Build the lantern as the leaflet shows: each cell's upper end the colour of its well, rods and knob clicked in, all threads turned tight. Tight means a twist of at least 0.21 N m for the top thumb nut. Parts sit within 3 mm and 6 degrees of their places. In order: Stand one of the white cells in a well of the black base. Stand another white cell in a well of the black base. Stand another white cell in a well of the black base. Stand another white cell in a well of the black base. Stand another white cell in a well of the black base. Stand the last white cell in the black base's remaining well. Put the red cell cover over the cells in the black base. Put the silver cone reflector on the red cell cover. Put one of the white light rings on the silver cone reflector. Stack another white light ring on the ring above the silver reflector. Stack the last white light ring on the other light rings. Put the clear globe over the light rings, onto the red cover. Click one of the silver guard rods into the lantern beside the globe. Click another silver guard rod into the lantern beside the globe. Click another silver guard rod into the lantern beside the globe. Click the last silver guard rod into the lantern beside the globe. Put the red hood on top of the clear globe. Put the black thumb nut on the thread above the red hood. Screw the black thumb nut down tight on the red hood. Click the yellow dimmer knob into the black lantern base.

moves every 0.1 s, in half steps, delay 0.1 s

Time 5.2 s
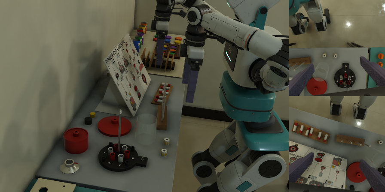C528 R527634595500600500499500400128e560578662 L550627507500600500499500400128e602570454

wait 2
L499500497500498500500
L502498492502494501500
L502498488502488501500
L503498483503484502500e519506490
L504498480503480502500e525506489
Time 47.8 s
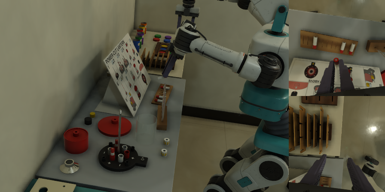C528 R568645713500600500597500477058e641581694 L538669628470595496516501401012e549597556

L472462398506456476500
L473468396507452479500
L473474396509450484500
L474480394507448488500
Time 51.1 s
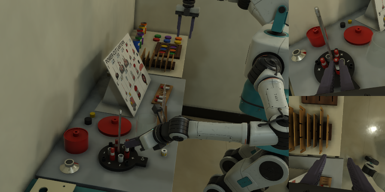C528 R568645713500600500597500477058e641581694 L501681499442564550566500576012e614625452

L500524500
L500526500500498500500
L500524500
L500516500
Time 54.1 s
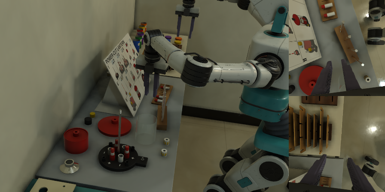C528 R568645713500600500597500477058e641581694 L522666571504600508593500463026e551601497

L511514595478548515500
L512516594479548518500
L514516595479548521500
L518518595483548523500
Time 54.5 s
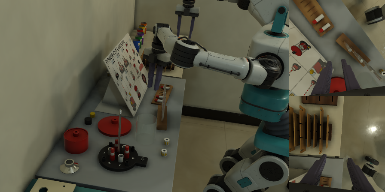C528 R568645713500600500597500477058e641581694 L524668591492599490573499431026e544597524

L521520594484548525500e513490608
L524522593485548526500
L528524593489548528500
L535526590491546529500
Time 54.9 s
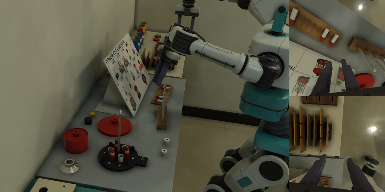C528 R568644713500600500597500477058e641581694 L529673612469594484543499410026e547596549

L538526592494546531500
L543528592496546532500
L545530591499546531500
L543530588501544530500
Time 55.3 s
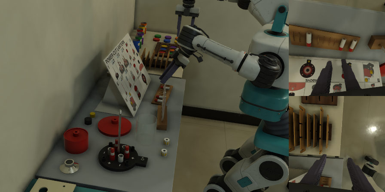C528 R568645713500600500597500477058e641581694 L537679632444583494509499400026e555598568

L539530579503540527500
L527534554504528518500
L515538531503516511500
L504528514
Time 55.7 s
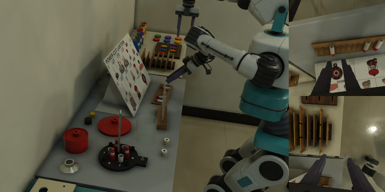C528 R568645713500600500597500477058e641581694 L546686649430570513481499402026e564603581

L503514504502502501500
hold
L501502498
hold
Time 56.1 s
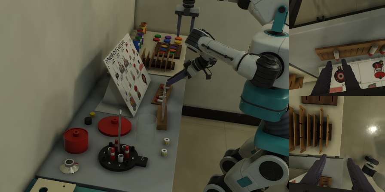C528 R568645713500600500597500477058e641581694 L547690651428568516478500403026e565605583

hold
hold
L496514500500502500500e492516493
L494526499500504500500e486530488
L495530497e492528493
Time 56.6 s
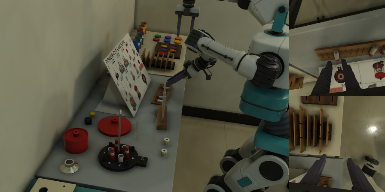C528 R568645713500600500597500477058e641581694 L546691651429568517477500403026e564607582

L498524499500502500473e498518499
L502512501e498514499
Le498508499
hold
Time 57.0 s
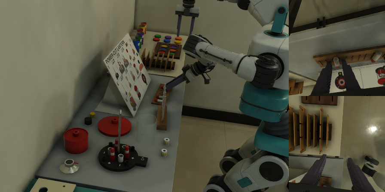C528 R568645713500600500597500477058e641581694 L546696650429568518475500403026e563612581

hold
L500502500
L500498500
L497476496499496497500
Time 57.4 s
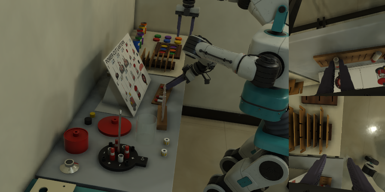C528 R568645713500600500597500477058e641581694 L546696650429568518475500403012e563612581

L495452488498490495500
L490444469498476487500
L486448451497460480500
L485454441498450474500
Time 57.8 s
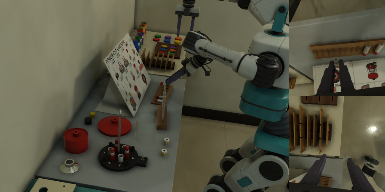C528 R568645713500600500597500477058e641581694 L544686645432573508488500401012e561607579

L484456438501448473500
L482458437504448472500
L482460437506448473500
L482460437509446475500
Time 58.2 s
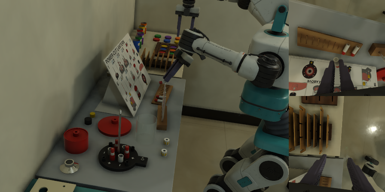C528 R568645713500600500597500477058e641581694 L540677632451586486528500404012e556602572

L482462437511446476500
L482464437513448480500
L482466437515448481500
L479466436514446483500
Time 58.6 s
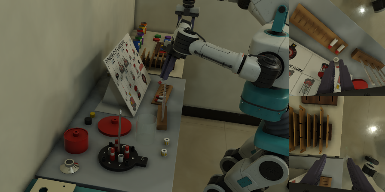C528 R568645713500600500597500477058e641581694 L537668618474594480564501423012e550600559

L476468436515444485500
L476472436516444488500
L477474435517446491500
L475478434515446494500
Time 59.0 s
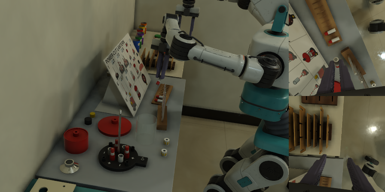C528 R568645713500600500597500477058e641581694 L531661604493599485590500457012e545599542

L473480433514444496500
L472482432513442498500
L470484431513442498500
L468488430512444500500
